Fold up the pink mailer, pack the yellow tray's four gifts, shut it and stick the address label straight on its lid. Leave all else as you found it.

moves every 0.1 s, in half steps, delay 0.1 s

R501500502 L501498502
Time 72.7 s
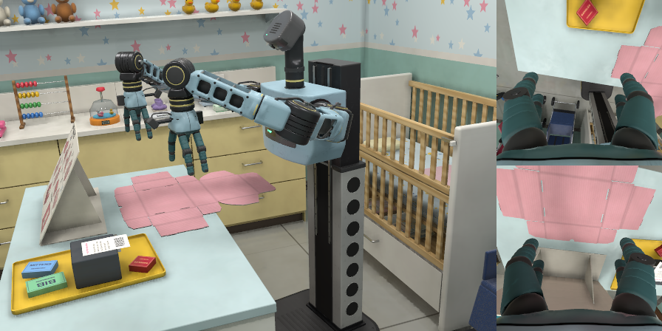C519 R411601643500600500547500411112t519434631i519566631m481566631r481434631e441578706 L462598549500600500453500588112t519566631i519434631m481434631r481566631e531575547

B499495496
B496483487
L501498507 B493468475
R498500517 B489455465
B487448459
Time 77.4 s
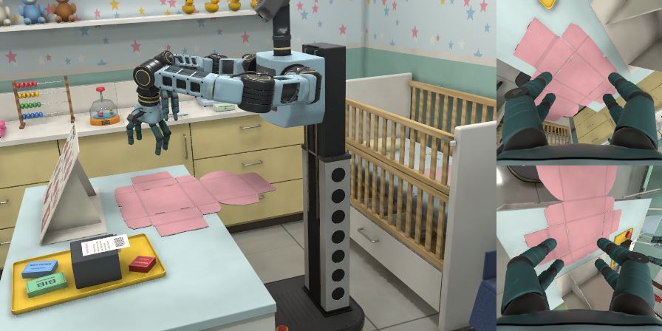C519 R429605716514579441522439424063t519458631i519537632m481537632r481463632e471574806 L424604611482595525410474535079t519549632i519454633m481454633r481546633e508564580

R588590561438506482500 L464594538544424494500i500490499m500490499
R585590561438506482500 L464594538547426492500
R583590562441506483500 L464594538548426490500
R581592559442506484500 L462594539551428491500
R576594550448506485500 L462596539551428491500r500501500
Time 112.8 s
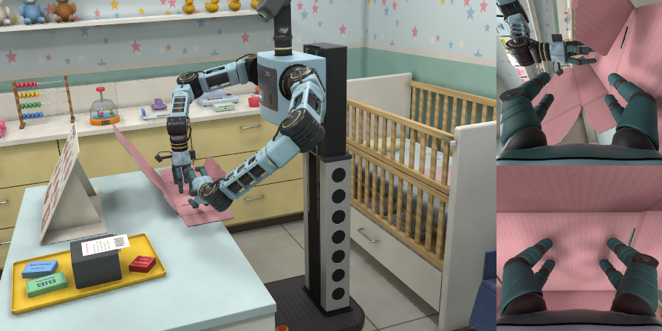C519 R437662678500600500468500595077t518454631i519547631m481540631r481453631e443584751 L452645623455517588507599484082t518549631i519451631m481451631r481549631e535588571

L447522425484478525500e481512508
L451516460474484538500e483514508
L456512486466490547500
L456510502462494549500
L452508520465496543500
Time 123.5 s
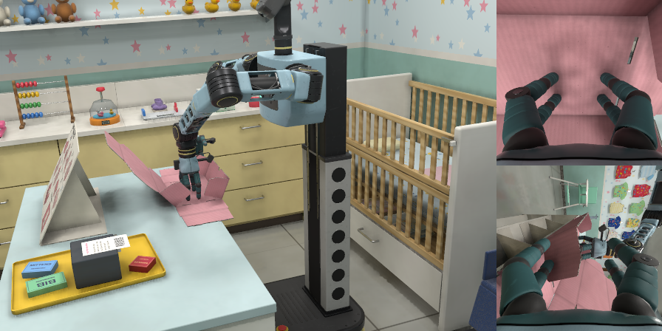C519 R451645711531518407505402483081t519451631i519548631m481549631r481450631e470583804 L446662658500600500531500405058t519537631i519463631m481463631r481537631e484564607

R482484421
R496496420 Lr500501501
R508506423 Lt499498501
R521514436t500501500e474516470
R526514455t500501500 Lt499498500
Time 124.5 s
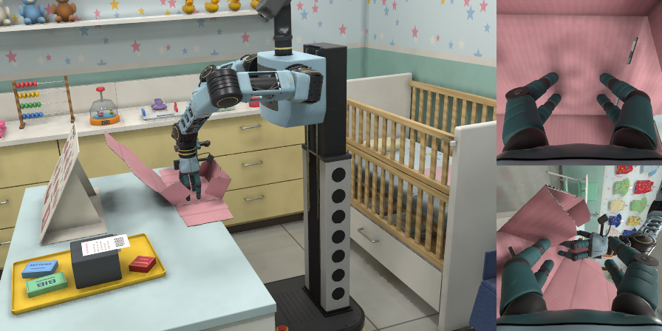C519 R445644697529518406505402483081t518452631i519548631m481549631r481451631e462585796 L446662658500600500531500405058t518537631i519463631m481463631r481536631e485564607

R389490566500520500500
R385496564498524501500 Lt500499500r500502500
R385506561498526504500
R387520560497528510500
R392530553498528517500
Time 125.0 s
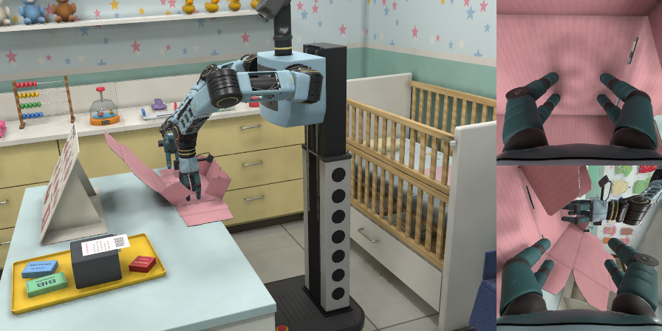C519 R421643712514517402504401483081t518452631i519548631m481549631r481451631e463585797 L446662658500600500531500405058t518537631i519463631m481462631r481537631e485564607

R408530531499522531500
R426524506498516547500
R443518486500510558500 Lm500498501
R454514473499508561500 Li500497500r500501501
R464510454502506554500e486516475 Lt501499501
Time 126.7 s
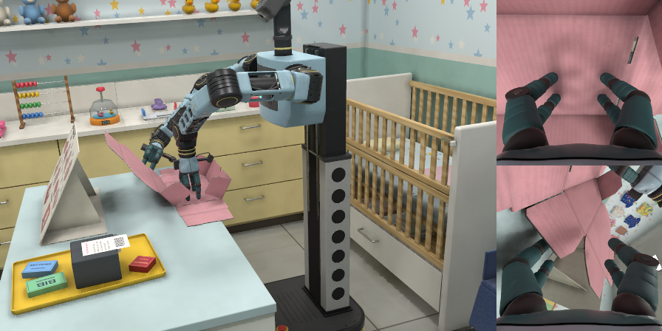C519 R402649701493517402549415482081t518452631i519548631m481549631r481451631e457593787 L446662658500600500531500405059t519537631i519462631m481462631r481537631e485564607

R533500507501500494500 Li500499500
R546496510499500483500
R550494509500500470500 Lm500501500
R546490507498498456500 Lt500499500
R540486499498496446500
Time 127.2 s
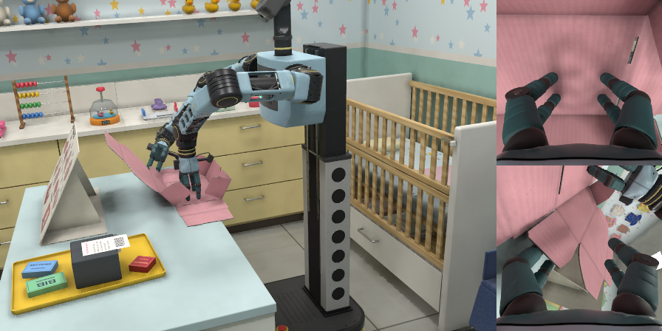C519 R410648703495518402537409482081t518452631i519548631m481549631r481451631e460590792 L446662658500600500531500405059t519537631i519462631m481462631r481538631e485564607

R537478489499496440500 Li500500501
R540474477502494440500
R546472464502490453500
R551474455501488469500 Lr500499500
R555478447501488484500 Lt500498500
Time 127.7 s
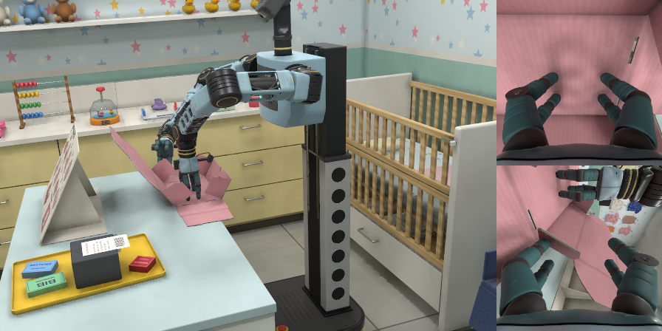C519 R417644699504518402505402483082t518451631i519548631m481549631r481451631e460587793 L446662658500600500531500405059t519538631i519463631m481463631r481538631e485564607

R554484443501488494500
R547498436
R534510433500496500500
R515518438500502500500e481520466 Li500501500
R499516450500506500500e484516469
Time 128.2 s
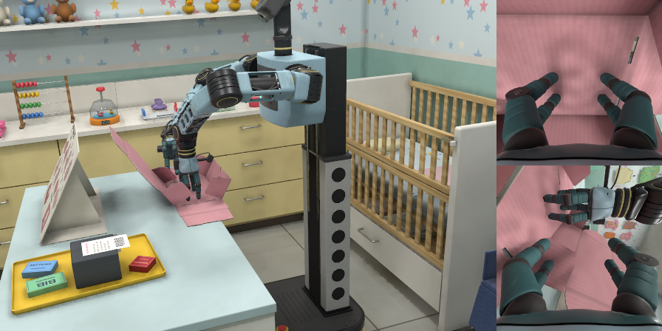C519 R427643686511517402502402483081t518452631i519548631m481549631r481451631e458589789 L446662658500600500531500405059t519537631i519462631m481462631r481538631e485564607

R495506486500502500500 Lm500502500r500499500
R500496523500498500500
R499488561500494500500 Lt500498500
R495486582500492500500
R485488595
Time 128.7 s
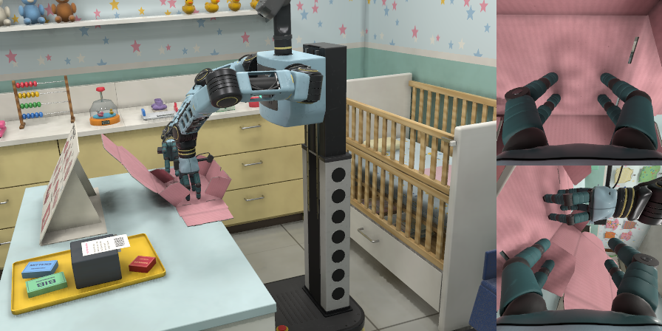C519 R426643689511517402502402483081t518452631i519548631m481549631r481452631e458588790 L446662658500600500531500405059t519537631i519462631m481462631r481538631e485564607

R478490598
R476494590 Lr500498500
R476494574 Lr500498501
R486496547
R491498525 Lt500497501
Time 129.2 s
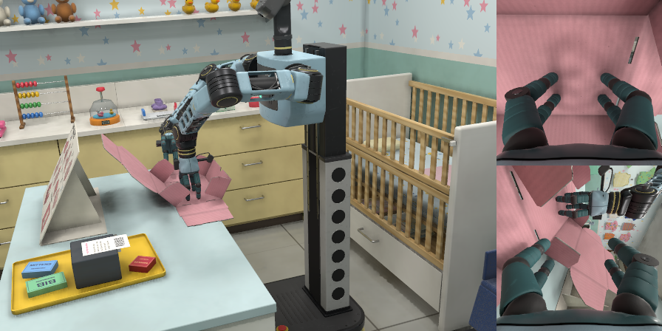C519 R422641707513518402503402483081t518452631i519548631m481549631r481452631e462584796 L446662658500600500531500405059t519537631i519463631m481462631r481538631e485564607

hold
Lm500503501r500497501
Li500502501
hold
R508500514t500511500i500489500m500488500r500511500 Lm500503500
R525498542499498498500t500506500i500491500m500491500r500509500 Li500502500
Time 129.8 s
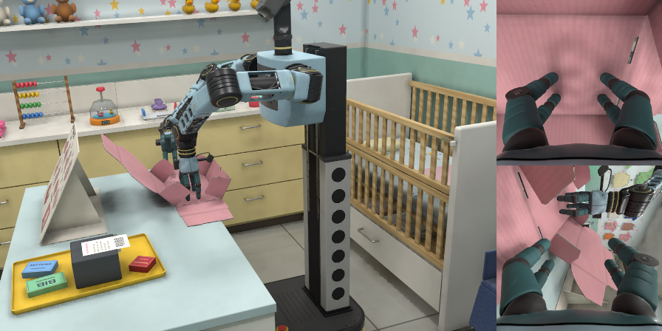C519 R422641709513517402503402483080t518452631i519548631m481548631r481452631e463584797 L446662658500600500531500405059t519537631i519462631m481462631r481537632e484563607

R544498577497498500500t500503500i500496500m500496500r500503500 Lt500497500r500497500
R561496607t500504500i500495500m500495500r500505500
R571496624497500500500t500509499i500488499m500488499r500512499
R576496634496500498500t500504500i500496500m500496500r500504500
R579508631493502498500t500507499i500489499m500489499r500511499 Lr500497500
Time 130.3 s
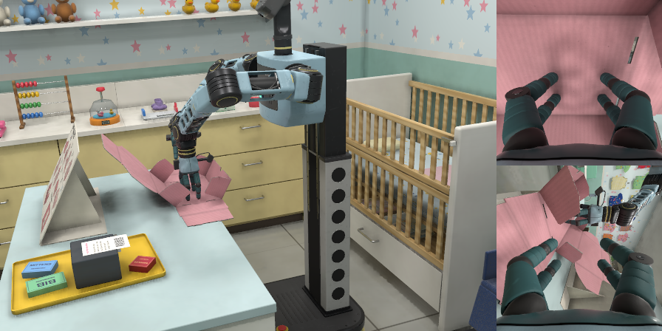C519 R433641729513516402502401484054t518464631i519534631m481534631r481466631e476579808 L446662658500600500531500405059t519537631i519462631m481462631r481537631e484564607

R583532623492508499500t500498500i500503500m500503500r500497500 Lm500504500
R582564603487518500500t500498500 Li500503500
R581596579484530499500
R577618557482536499500 Lt500497499
R572632540482540499500
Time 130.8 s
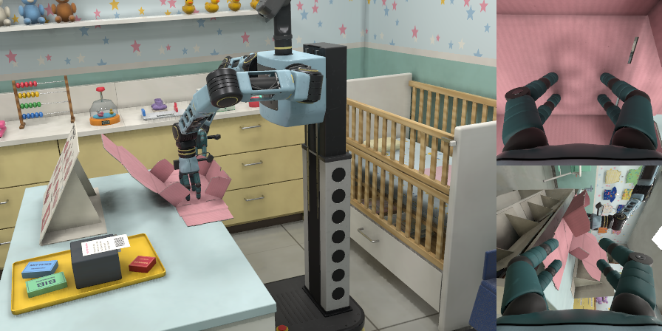C519 R447651748502508400501400492057t518463631i519536631m481536631r481464631e483578811 L446662658500600500531500405059t519537631i519462631m481463631r481537631e484564607

R555632518486534501500
R530624487491526502500 Lt500499500r500496500
R505608458
R485590441 Lt500500501r500495500
R468564436e475564441 Lt500501501
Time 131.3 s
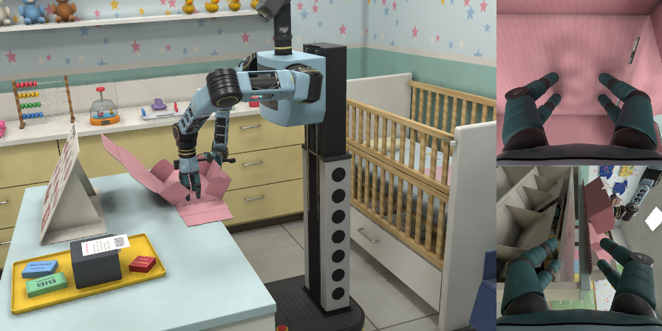C519 R454676748484499401501400501058t518463631i519537631m481537631r481463631e476602800 L446662658500600500531500405056t519535630i519463631m481463631r481538631e485564607

R455536442502502499500e476538456 Li500502501
R448514449 Lt500502501
R449502461
R461498472 Lt500503501
Lr500496500
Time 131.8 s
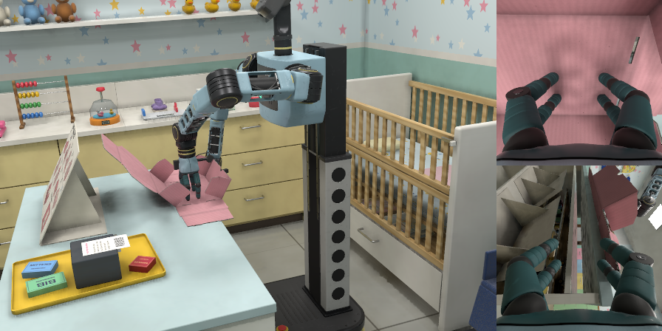C519 R445681739483499401500400501058t518463631i519537631m481537631r481463631e472607793 L446662658500600500531500405056t519535631i519463631m481464631r481537631e485564607

hold
Lt500504500
Lm500502500
hold
R500496497 Lt500504501m500501501r500497501
R500476500 Lt500505501i500501501
R500454500500496500500 Lr500498501
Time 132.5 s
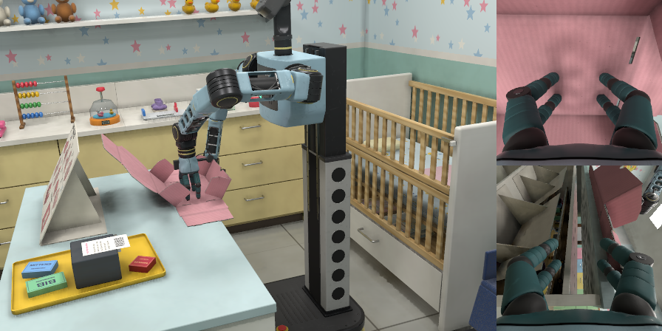C519 R444681738483499401500400500058t518463631i519537631m481537631r481463631e471607793 L446662658500600500531500405056t519536631i519464631m481464631r481536631e485564607

R498434501500484500500 Li500501500
R499424498500472500500 Lt500505500i500499500
R501420494500462500500 Lm500499500
R501422489500456500500
R502426483500454500500 Lr500499500
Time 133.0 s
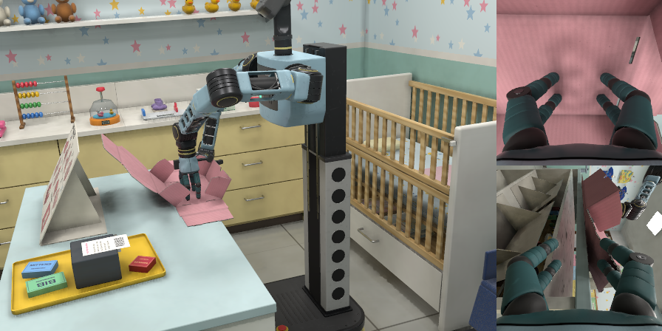C519 R444669738494500400500400500058t518463631i519537631m481536631r481463631e470597799 L446662658500600500531500405058t519538631i519464631m481464631r481536631e485564607

R504428479500452500500
R504432472500452500500m500503500 Lt500502500
R503434465500452500500m500503500 Lr500500501
R499438453500456500500m500504501
R493438442500464500500 Lt500501500r500501500
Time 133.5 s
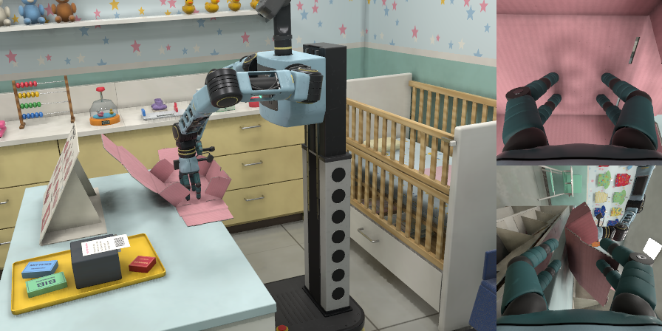C519 R445654733528500404500400500058t518463631i519537631m481535631r481463631e466588799 L446662658500600500531500405059t519539631i519463631m481464631r481536631e485564607

R485442428m500504501 Li500499500m500499500
R477448419
R477460412498500501500 Lt500500501
R479472410498506501500 Lr500502501
R485488418497512500500m500501500
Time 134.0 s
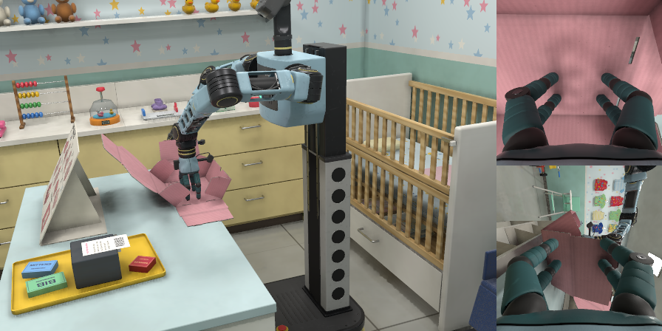C519 R442644718539500408500400500058t518463631i519537631m481538632r481463631e462586795 L446662658500600500531500405059t519538631i519463631m481463631r481535631e485564607

R491502426496514498500 Lr500503501
R495510438496514498500 Lt500499500
R499512450m500499499
R499508466500508500500 Lr500504501
R499502483500504500500 Lm500499501
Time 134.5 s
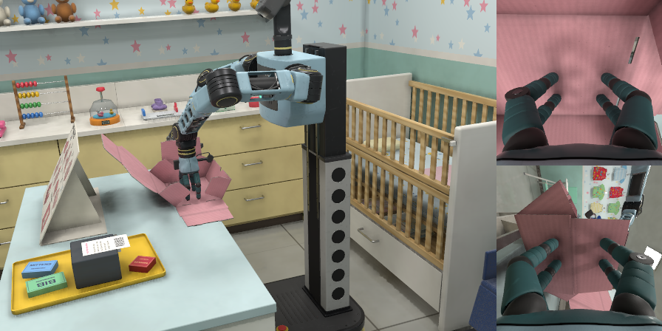C519 R440644706533497406499400503058t518463631i519537631m481539631r481463631e460589792 L446662658500600500531500405059t519538631i519463631m481463631r481535631e484564607

R497482500m500499500 Lt500498501
R494460512 Lr500505501
R492430522 Lt500498500i500499501
R490406530 Lt500498500
R489388534 Lt500497500r500506501
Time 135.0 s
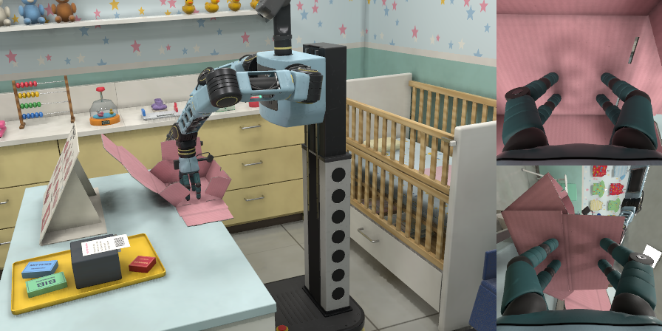C519 R438637707531497405499400503058t518463631i519537631m481537631r481462631e463584797 L446662658500600500531500405059t519538631i519463631m481463631r481535631e484564607

R490382536 Lr500506501
R490390530 Lr500507500
R491408525 Lm500498500
R494440515
R498468507 Lr500506500
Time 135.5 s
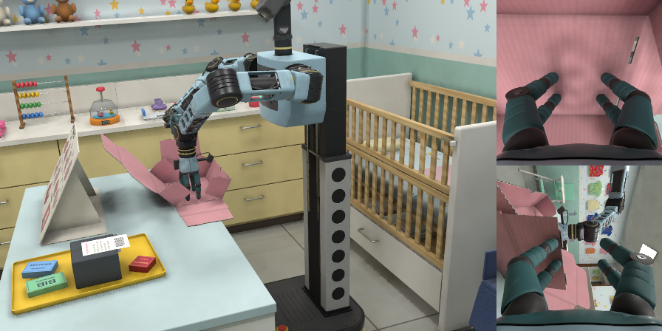C519 R437618713531498405500400502058t518463631i519537631m481537631r481463631e470577804 L446662658500600500531500405059t519538631i519463631m481463631r481537631e485564607

hold
Lt500497499
hold
Lr500502500
R502504496510500503500t500512500i500488500m500488500r500512500 L503504498t500489500i500512500m500511500r500489500
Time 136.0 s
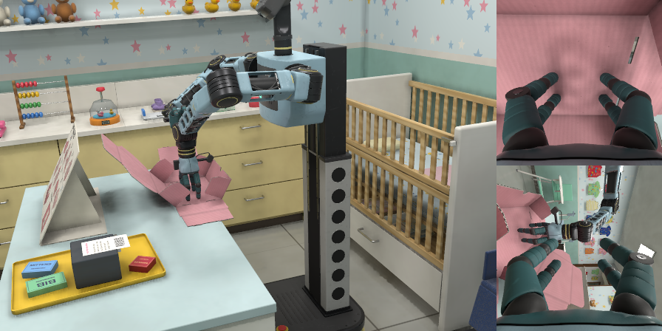C519 R436614714531497405499400503058t518463631i519537631m481537631r481463631e472576806 L446662658500600500531501405057t519535630i519463631m481463631r481540631e485564607

R504510492527500509500 L503484498t500489501m500512500r500488500
R507516487551500516500t500507500i500493500m500492500r500508500 L503458498t500496501
R512520483568500523500t500505499i500491498m500491498r500509498 L503430498t500497500i500506500m500505500r500490500
R515524481579500527500t500502500i500497500m500497500r500503500 L504412499t500498500i500504500m500503500r500495500
R515526481585500531500t500507499i500490498m500489498r500510498 L504406499t500499500i500501500m500501500r500499500
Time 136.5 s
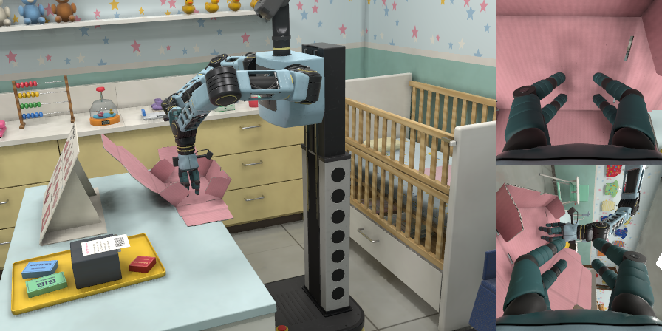C519 R437617712531525408507403476034t519475630i519525630m481525630r481475630e475573808 L446655657500600500531500405037t519526631i519473631m481474631r481527631e486559605

R511526479586500532500t500500501i500501501m500501501r500499501e481470489 L506410488t500489497i500518495m500518495r500484496e511470491
R507528477586502532500i500502501m500502501r500498501e463464475 L507418469t500499500i500502500m500502500r500499500e533456467
R509528475586502532500 L511436443i500498501m500498501r500501501e541462455
R510530474587502534500 L516456417i500493502m500493502
R513530475587502534500 L520480406
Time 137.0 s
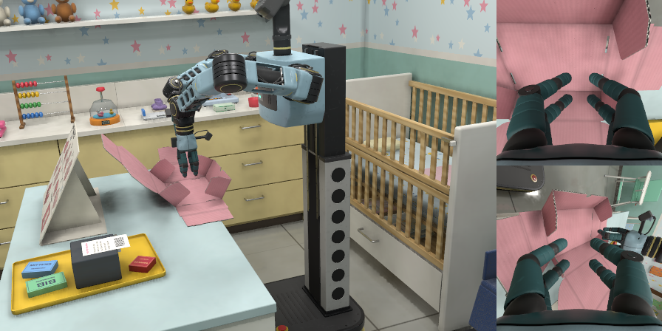C519 R439624709523572435523431432032t519476631i519524631m481524631r481476631e471569805 L447640654500600500531500405027t519522631i519480631m481480630r481522630e491551600

R512530476587502534500 L519504404i500498500r500501500
R510540477582502530500 L517528424
R508554478572502528500 L510550451
R508572484554502521500e434474376 L506562478
R505584491e456498410 L504562495
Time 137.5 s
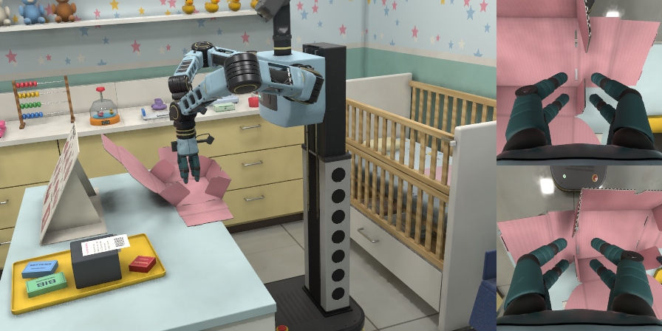C519 R441633705504599490531489406033t519475631i519524631m481524631r481475631e451556780 L450642637500600501531501405032t519524631i519476631m481476631r481524631e499553590

R503584498515500506500 L503556500
R504572502 L502544503
R504550502 L504532502
L503518500
hold
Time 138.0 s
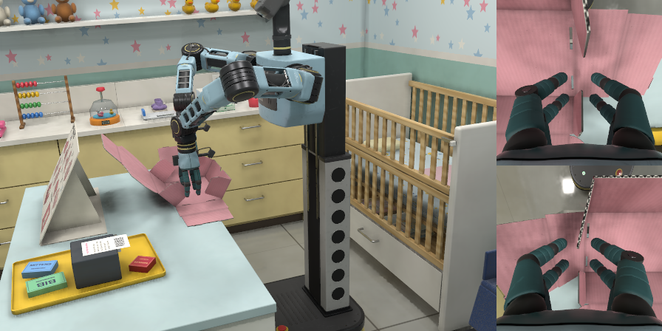C519 R441648704500600500531500405033t519475631i519524631m481524631r481475631e447559773 L450652637500600500531500405032t519524631i519476631m481476631r481524631e497557591

R503502500
hold
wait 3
R503500500 L504498499
R504500502
hold
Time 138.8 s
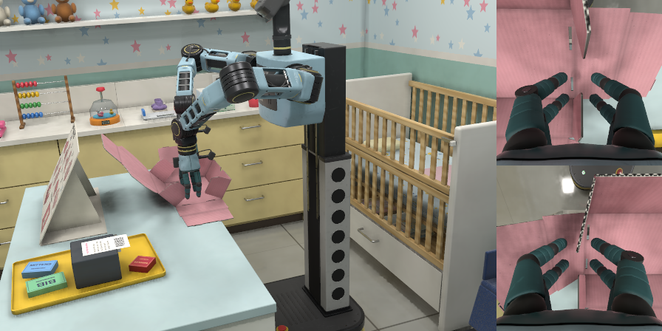C519 R441649704500600500531500405033t519475631i519524631m481524631r481475631e447560773 L450652637500600500531500405032t519524631i519476631m481476631r481524631e497557591

hold
hold
Rt500509500i500493500
Rt500513499i500491499
Rt500513499i500491499
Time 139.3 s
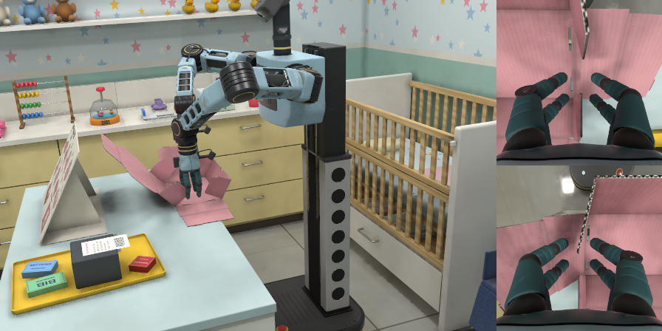C519 R442649705500600500531500405025t518480632i519521631m481524631r481475631e447560773 L450652637500600500531500405032t519524631i519476631m481476631r481524631e497557591

Rt500513498i500491498
Rt500510498i500491498
Ri500491498
Rt500504499i500492498
Rt500506498i500491498
Rt500508496i500492497
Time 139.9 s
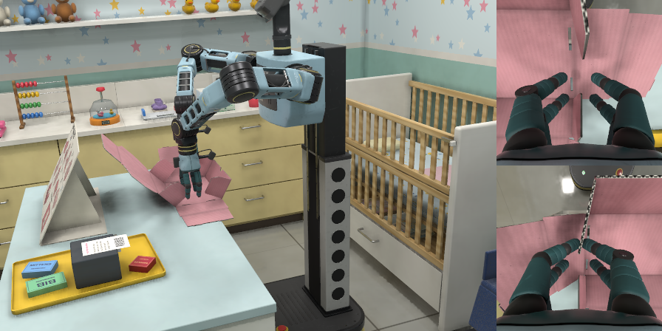C519 R442649704500600500531500405000t518495630i519510630m481524631r481475631e447560773 L450652637500600500531500405032t519524631i519476631m481476631r481524631e497557591

Rt500510495i500492497
Rt500511494
Rt500512493
Rt500513492
hold
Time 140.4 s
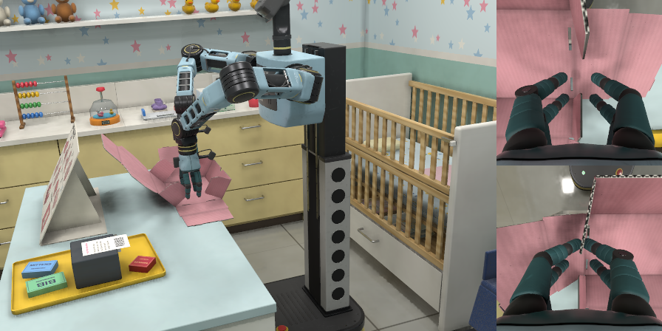C519 R442649704500600500531500405000t519497629i519512630m481524631r481475631e447560773 L450652637500600500531500405032t519524631i519476631m481476631r481524631e497557591

hold
hold
Lm500510500r500492501
Lm500513498r500487498
Lm500514497r500486498
Lm500514496r500486496
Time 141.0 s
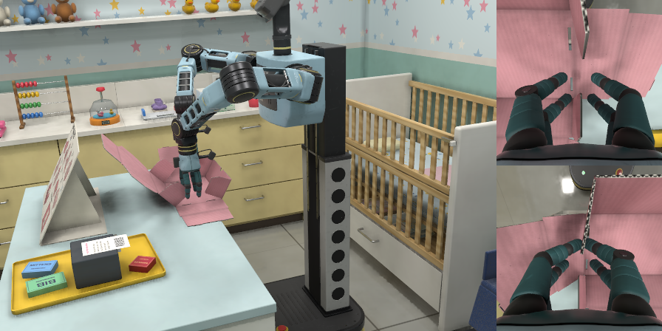C519 R442649704500600500531500405000t519498628i519513630m481524631r481475631e447560773 L450652637500600500531500405032t519524631i519476631m481483631r481518631e497557591

Lm500512497r500487497
Lm500508498r500491497
Lm500511496r500487495
Lm500514494r500485493
Lm500515492r500484492
Lm500516492
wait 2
R496502495 L507504502
R489506493 L512510506
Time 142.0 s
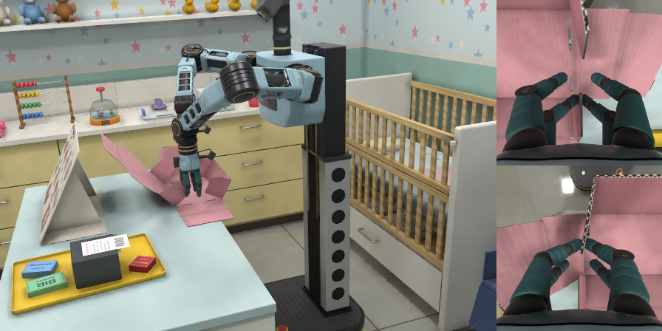C519 R442649704500600500531500405000t519498628i519513630m481524631r481475631e447560773 L450652637500600500531500405032t519524631i519476631m481493629r481508629e497557591

R484512489 L517518509
R480518488 L521522511
R479522486 L520526512
R479522486 L519530511
R483522488 L515528509e498526497
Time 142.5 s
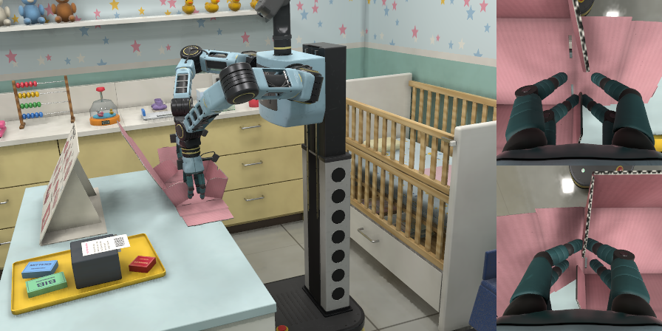C519 R438651703501600500531500405000t519499627i519513631m481524631r481475631e445561770 L453655638500600500531500405032t519524631i519476631m481494629r481508629e496558591

R487518490 L513524507e498530497
R492512493 L508516504e501524494
hold
hold
hold
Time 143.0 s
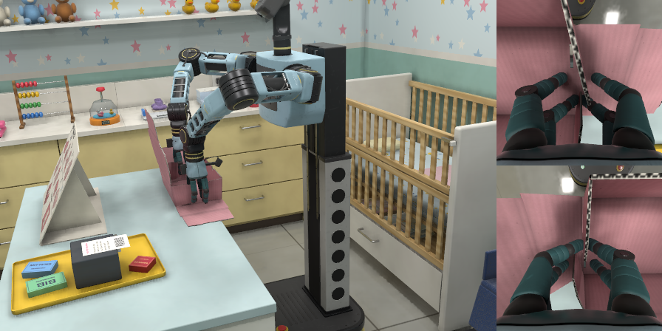C519 R435654701501600500531500405000t519500627i519514631m481524631r481475631e444563768 L455660639500600500531500405032t519524631i519476631m481494629r481508629e496562591

Lt500492500i500508500m500507496r500491496
Lt500482499i500513498m500511494r500486493
Lt500481498i500514498m500515492r500484492
Li500514497
Lt500494498i500513496m500516491
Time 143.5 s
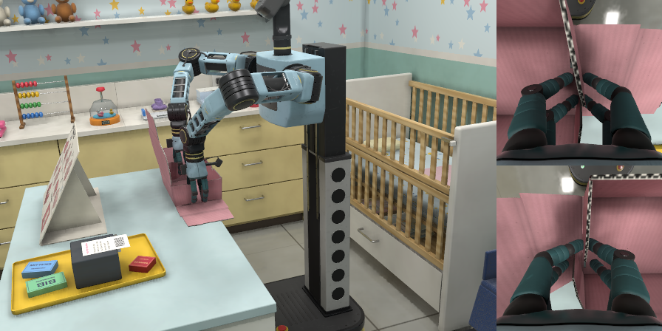C519 R435654701500600500531500405000t519500627i519514631m481524631r481475631e444563768 L455660639500600500531500405003t519507630i519488630m481493629r481507629e496562591

Lt500495498i500513495
Lt500493496i500514494
hold
hold
L501502507t500496498m500507497r500492496
L497502512t500493498m500511495r500487494
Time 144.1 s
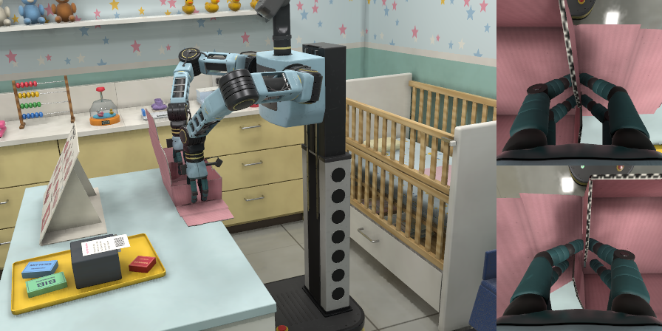C519 R435654701500600500531500405000t519500627i519514631m481524631r481475631e444563768 L455660639500600500531500405000t519506630i519492629m481493629r481507629e496562591

L495504519t500489496m500514493r500484491
L496508524t500486495m500515492
L494510525t500483492m500516491
L494514525t500482491
L496518518
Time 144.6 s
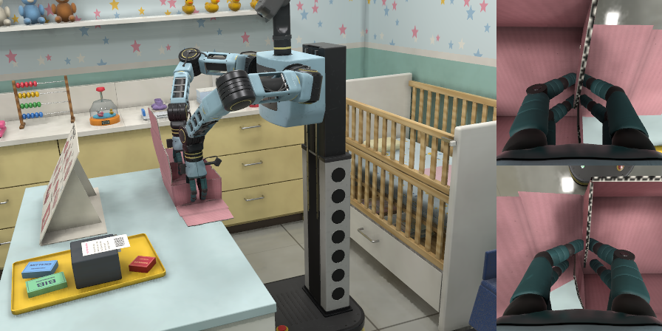C519 R435655701500600500531500405000t518500627i519514631m481524631r481475631e444563767 L454661643500600500531500405000t518503630i519490630m481493629r481507629e494563593

L499524511
L501526504
L502528503t501500498m500509497r500490496
L501528502t502501497m500513494r500486493
Lt503500497m500514494r500485492
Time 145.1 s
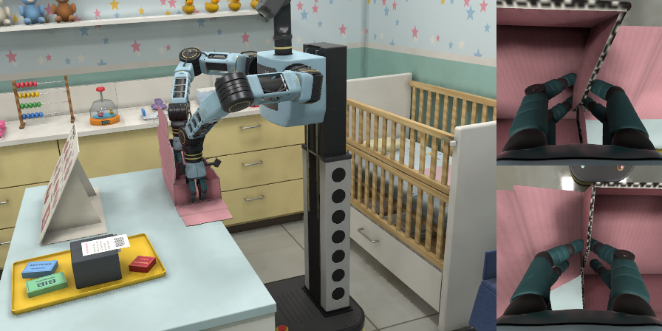C519 R436655701500600500531500405000t518501627i519515631m481524631r481475631e444563767 L453662645500600501531500405000t518504629i519490629m481494629r481508629e492564595

Lt503496497m500515492
Lt502492497m500515491r500485492
R499498498 Lm500515491r500485493
hold
R500498500t500498501i500494498 Lm500505499r500491498
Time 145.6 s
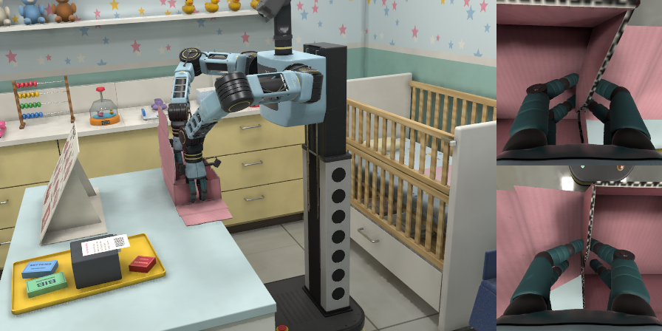C519 R436655701500600500531500405000t518501627i519515631m481524631r481475631e444563767 L453662645500600500532500405000t520507628i519493628m481495628r481509628e492565595

R503498500t500499500i500499500 Lm500508497r500490498
R504498499t500498500i500502500m500502500r500498500 Lm500511495
R504498499t500498499i500505500m500505500r500495500 Lm500513494
Rt500483502i500512500m500511500r500489500 Lm500514493r500490498
Rt500468503i500521499m500520500r500479500
